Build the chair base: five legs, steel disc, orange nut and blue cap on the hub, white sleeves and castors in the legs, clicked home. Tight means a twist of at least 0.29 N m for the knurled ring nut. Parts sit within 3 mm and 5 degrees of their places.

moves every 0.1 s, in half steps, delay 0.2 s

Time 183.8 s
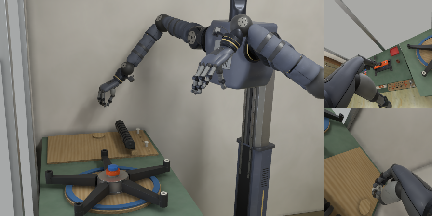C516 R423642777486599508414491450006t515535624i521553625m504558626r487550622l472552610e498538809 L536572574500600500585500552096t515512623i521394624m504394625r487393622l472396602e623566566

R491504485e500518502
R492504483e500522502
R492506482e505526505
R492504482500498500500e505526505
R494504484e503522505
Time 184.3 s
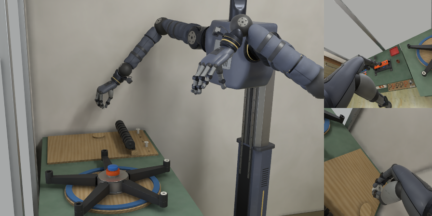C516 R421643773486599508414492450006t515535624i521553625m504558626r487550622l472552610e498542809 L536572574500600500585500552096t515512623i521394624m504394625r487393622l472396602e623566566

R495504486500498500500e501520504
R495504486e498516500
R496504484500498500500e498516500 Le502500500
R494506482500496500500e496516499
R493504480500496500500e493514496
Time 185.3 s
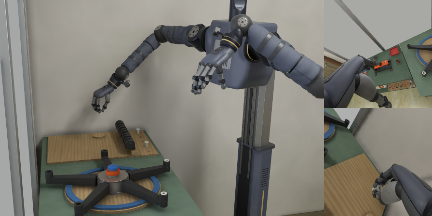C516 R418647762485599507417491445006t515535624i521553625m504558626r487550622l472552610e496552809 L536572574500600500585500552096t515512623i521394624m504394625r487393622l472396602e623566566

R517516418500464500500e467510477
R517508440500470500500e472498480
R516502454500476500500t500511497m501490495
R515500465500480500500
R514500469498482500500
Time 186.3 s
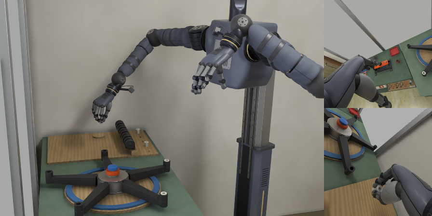C516 R424651735484599500448491415006t515534624i521553625m505558625r487550622l472552610e487556801 L536572574500600500585500552096t515512623i521394624m504394625r487393622l472396602e623565566

R510490468500480500500e486498488
R511488466500478500500e483492485
R510486461500476500500e485496486
R510484459500474500500e484498483
R509480457500474500500e484494483
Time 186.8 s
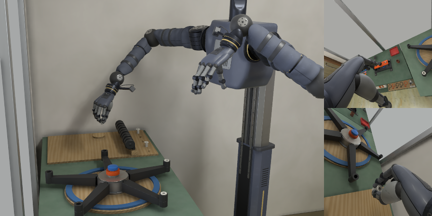C516 R427648726484599497465491407006t515534624i521553625m505558625r487550622l472552610e484556798 L536572574500600500585500552096t515512623i521394624m504394625r487393622l472396602e623566566

R508476459500476500500e484490483
R509478465500480500500e484488483
R505482470500484500500e482486481
R504484476500486500500e486490484
R503486480500488500500e490490489
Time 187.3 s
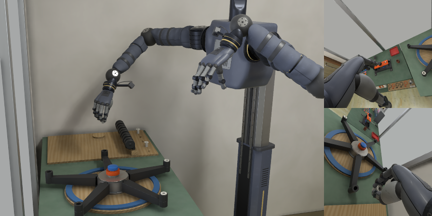C516 R430643715485599493487491401006t515534624i521553625m505558625r487550622l472552610e479554793 L536572574500600500585500552096t515512623i521394624m504394625r487393622l472396602e623565566

R502488484500490500500e490490489
R501490488499492498500e490488489
R501492490500494498500e492494490
R500494494500496500500e495496495
R501498496
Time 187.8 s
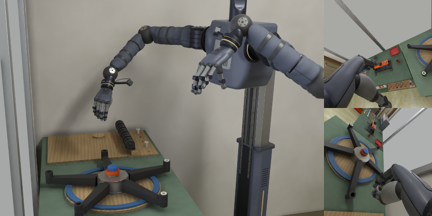C516 R431640709486599492498491400006t515534624i521553625m505558625r487550622l472552610e476551790 L536572574500600500585500552096t515512623i521394624m504394625r487393622l472396602e623566566

hold
hold
hold
R500524500i500497499
R500550500e493534488
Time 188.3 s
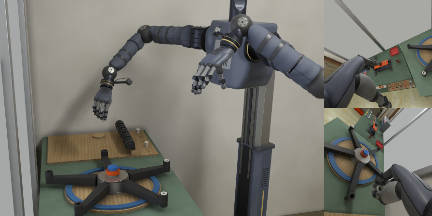C516 R431639708486599491500491400006t515534624i521553625m505558625r487550622l472552610e476550789 L536572574500600500585500552096t515512623i521394624m504394625r487393622l472396602e623566566

R500576500
R500592502
R500600500e498574477
R500596500e505580479
R501578502e510570484
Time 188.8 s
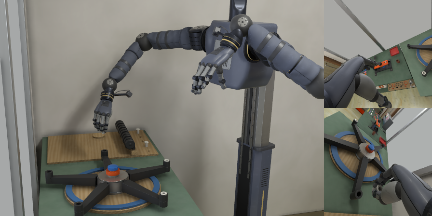C516 R431657708487599491500491400006t515535624i521553625m505558625r487550622l472552610e474560785 L536572574500600500585500552096t515512623i521394624m504394625r487393622l472396602e623566566

R501556502e511552488
R502528500
R502508500
hold
R500500500
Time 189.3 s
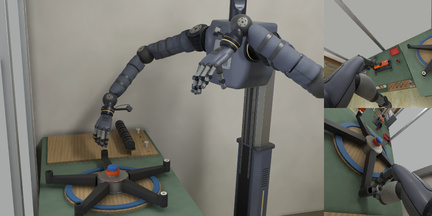C516 R431672708487599491500491400006t515535624i521553625m505558625r487550622l472552610e476576781 L536572574500600500585500552096t515512623i521394624m504394625r487393622l472396602e623565566

R500502500501500502500
R502508499503500505500
R507512496504500509500
R507514496
R503512497501500504500
R500512500501500502500
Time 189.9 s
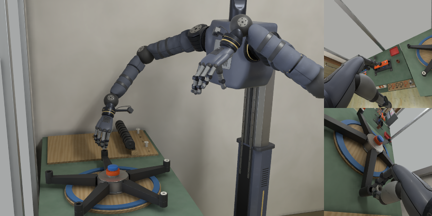C516 R431674708483598493500493400006t515535624i521553625m505558625r487550622l472552610e476576781 L536572574500600500585500552096t515512623i521394624m504394625r487393622l472396602e623565566

R500510500
hold
R502504500
hold
hold
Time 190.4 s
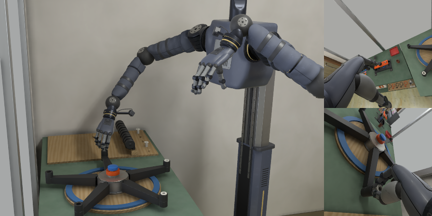C516 R432676708480598494500494400006t515535624i521553625m505558625r487550622l472552610e476578780 L536572574500600500585500552096t515512623i521394624m504394625r487393622l472396602e623565566

Rt501510497i500498499m500493496
Rt500503499i500499500m500498499
Rt500499500i500501500m500501500r500501500l500501500
Rt500498500i500502500m500502500r500503500l500503500
Rt500497500i500504500m500503500r500504500l500504500
Rt500496500i500505500m500504500r500505500l500505500
Rt500489500i500515500m500511500r500517500l500517500
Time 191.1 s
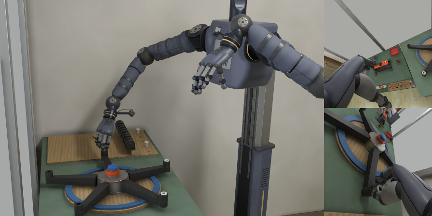C516 R432677708481598494500494400010t515533624i521554625m504560625r487552622l472554610e476578780 L536572574500600500585500552096t515512623i521394624m504394625r487393622l472396602e623565566

Ri500515500m500511500l500514500
hold
Rr500507500l500507499
Rr500504500
hold
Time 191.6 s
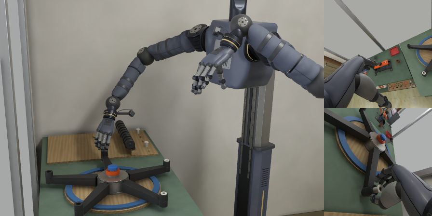C516 R432677708481598494500494400035t515522624i521571625m504572625r487570622l472570610e476578780 L536572574500600500585500552096t515512623i521394624m504394625r487393622l472396602e623565566

R500496500
R500478500
R500462502500500498500
R495464511503500488500
R494476523507498479500
